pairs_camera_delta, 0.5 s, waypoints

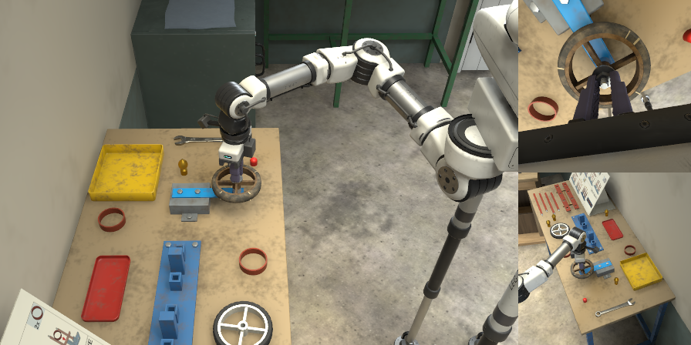R -55 4 1303, 0 72 70, 28 -67 69, 16. Base. Camera 1013, 0 -72 -69

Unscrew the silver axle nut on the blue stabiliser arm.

position x=-2 y=+1 z=-1 rotation rx=+0.1 ry=-45.2 rz=-43.9 grip=-16 | base forward=+0 left=+0 turn_left=+0.0
